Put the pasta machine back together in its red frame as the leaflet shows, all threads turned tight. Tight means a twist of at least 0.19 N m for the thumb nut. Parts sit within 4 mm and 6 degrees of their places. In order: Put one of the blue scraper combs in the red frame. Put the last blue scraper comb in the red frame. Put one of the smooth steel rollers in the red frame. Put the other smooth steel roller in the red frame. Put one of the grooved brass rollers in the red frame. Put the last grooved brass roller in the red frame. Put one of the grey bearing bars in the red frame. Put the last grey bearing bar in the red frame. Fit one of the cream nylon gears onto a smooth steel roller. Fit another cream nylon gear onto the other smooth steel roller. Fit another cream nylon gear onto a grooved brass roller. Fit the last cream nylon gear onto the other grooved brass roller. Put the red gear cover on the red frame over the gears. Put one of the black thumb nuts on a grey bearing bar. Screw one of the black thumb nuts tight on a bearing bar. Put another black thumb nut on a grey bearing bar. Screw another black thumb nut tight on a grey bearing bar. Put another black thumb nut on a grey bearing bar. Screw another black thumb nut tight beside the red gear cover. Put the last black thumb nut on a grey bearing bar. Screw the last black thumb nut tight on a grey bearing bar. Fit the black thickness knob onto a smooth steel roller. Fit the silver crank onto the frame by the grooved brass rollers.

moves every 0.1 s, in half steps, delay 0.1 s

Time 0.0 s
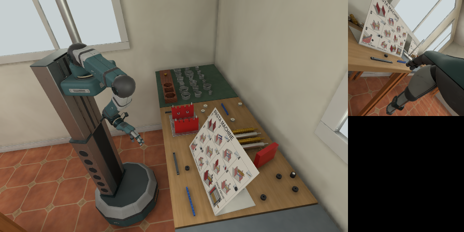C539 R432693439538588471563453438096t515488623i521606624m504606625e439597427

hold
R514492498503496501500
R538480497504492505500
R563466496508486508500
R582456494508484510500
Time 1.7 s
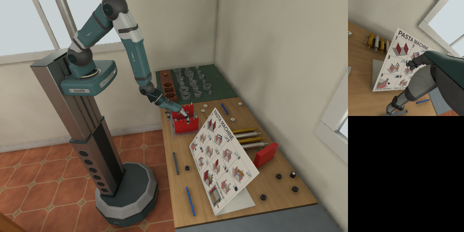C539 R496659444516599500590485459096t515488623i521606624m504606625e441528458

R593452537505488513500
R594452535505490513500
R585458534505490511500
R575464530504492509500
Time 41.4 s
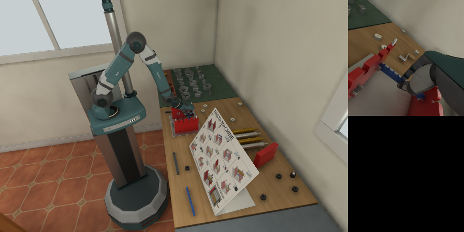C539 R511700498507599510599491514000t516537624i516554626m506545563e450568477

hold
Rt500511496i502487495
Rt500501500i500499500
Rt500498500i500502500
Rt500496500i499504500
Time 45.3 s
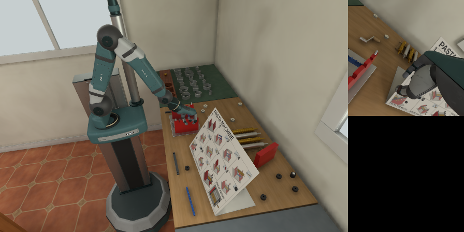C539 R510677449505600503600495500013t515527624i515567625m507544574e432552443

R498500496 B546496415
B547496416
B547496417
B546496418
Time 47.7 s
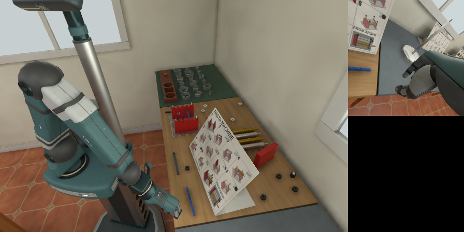C539 R485677331505600501590495457013t515527624i515567625m507544574e411552358

B536503591
B536503590
B535503586
B533503581
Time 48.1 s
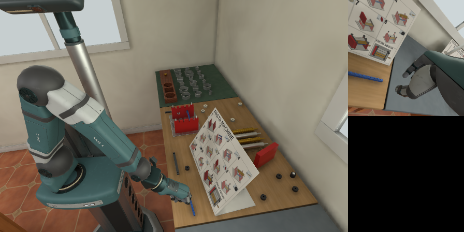C539 R495677343505600502598495483013t515527624i515567625m507544574e417552349

B531503574
B528503565
B523502554
B518502543
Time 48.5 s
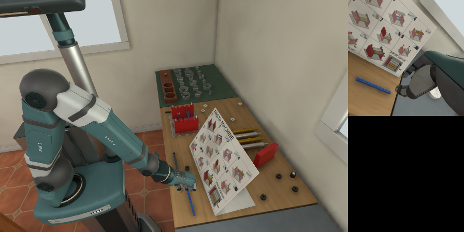C539 R499677353505600503600495501013t515527624i515567625m507544574e421552346

B513502531
R500498500 B508501518
hold
R498500498
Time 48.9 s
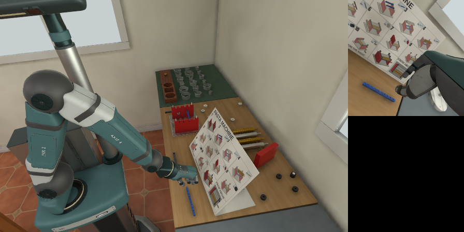C539 R501677359504600503599495511013t515527624i515567625m507544574e424552344

R498500500
hold
hold
hold
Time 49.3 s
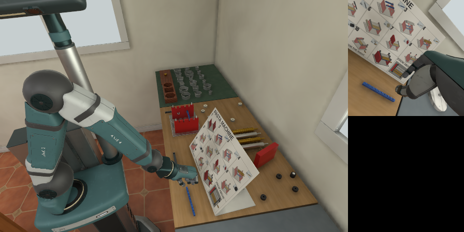C539 R501677358504600503599495510013t515527624i515567625m507544574e424552344

hold
B500500500 E503500
E515500
E537500
E565500
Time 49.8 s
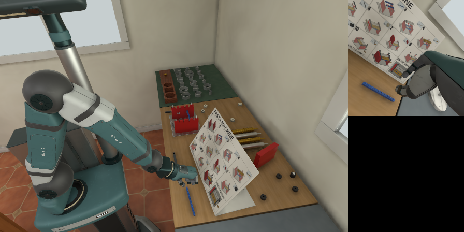C539 R501677358504600503599495510013t515527624i515567625m507544574e424552344

E594500
E620500
E642500
E659500
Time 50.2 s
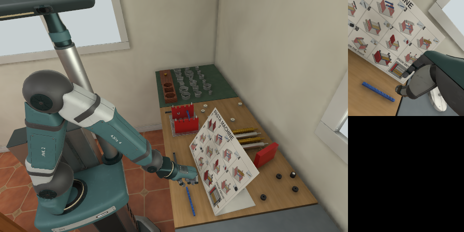C539 R501677358504600503599495510013t515527624i515567625m507544574e424552344

E670500
E676500
E675500
E667500
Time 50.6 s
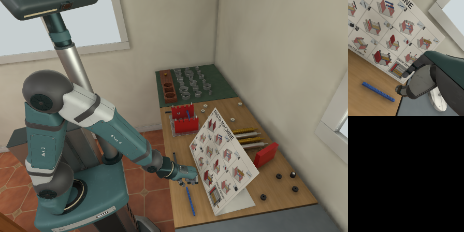C539 R501677358504600503599495510013t515527624i515567625m507544574e424552344

E653500
E634500
E610500
E583500
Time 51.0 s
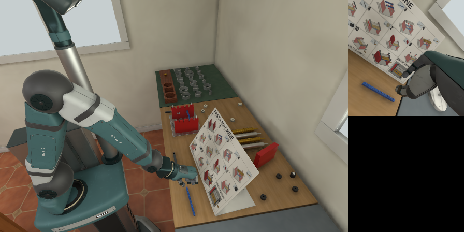C539 R501677358504600503599495510013t515527624i515567625m507544574e424552344

E552500
hold
hold
hold
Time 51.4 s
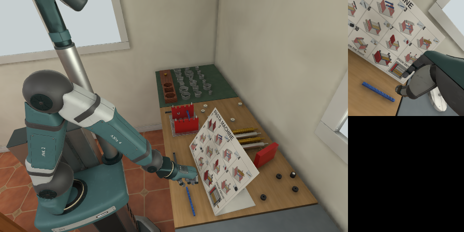C539 R501677358504600503599495510013t515527624i515567625m507544574e424552344

hold
hold
hold
R502522501497496501500t500501500i500498500
R506544502494492501500t500505499i501495499
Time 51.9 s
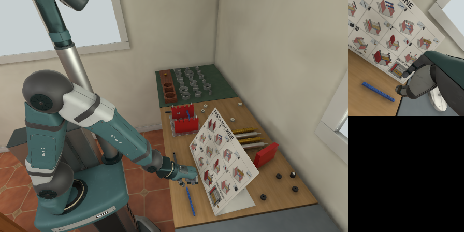C539 R501678358504600503599495511013t515527624i515567625m507544574e424552344

R511560505493490503500t499500500i500499500
R511562505492490505500t500508498i501493498m500500499
R508558503492492505500t500498501i500502501m499500500
R508546503494492501500t501505499i501495499m500500499
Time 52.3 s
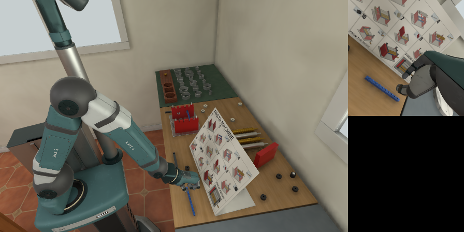C539 R503690359501600498598499518006t515531623i516562624m507544574e435558345

R503526502t500496501i499504501m500500501
hold
R497500501500500500500
hold
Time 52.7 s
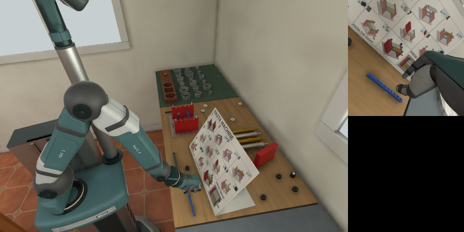C539 R504695359501600496598500520010t515529624i515565625m506544574e441562346

R500504500
R499524502
R495546504502500501500
R493560503502502501500
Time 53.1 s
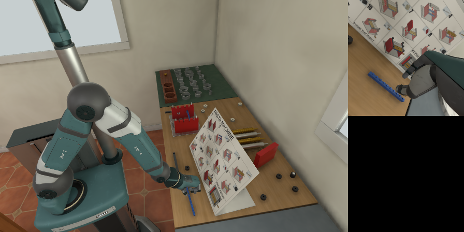C539 R503698359501600496598500520011t515528624i515565625m506544575e442563347

R493560503
R494550501
R497536501
R500528500
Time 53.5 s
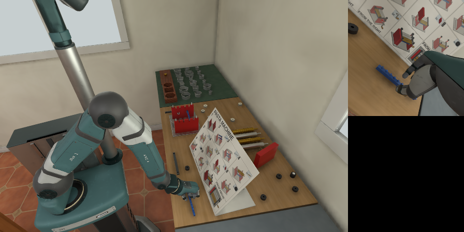C539 R502710360500600497598500520011t515528624i515565625m506544575e451571349

R500522500
R497514501
hold
hold
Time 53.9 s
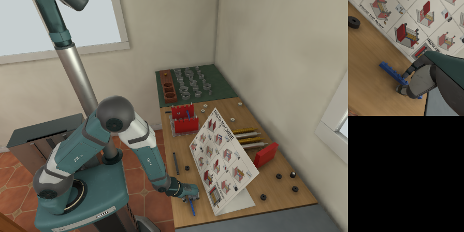C539 R502714360500600497598500520011t515528624i515565625m506544575e455575349

hold
Rt500505500i500496500
hold
Rt500505500i500495500
Rt500504500i501495500
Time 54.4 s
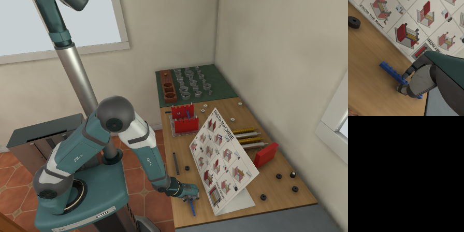C539 R502714360501600497598500520007t515531624i515563625m506544575e455575349

Rt500504500i501495500
Rt500504500i501495500
Rt500504500i500495500
Rt500502500i500498500
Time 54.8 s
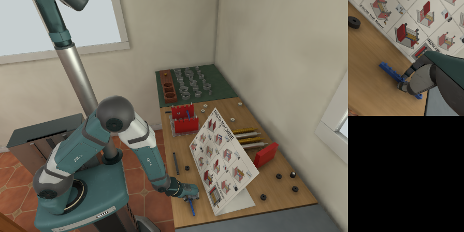C539 R502714360501600497598500520000t515536624i516557626m506544575e455575349

R500500500t500507497i501492497m500500499
Rt501516494i503484493m500500497
Rt502523490i504478489
Rt503522491i504479490m500500497
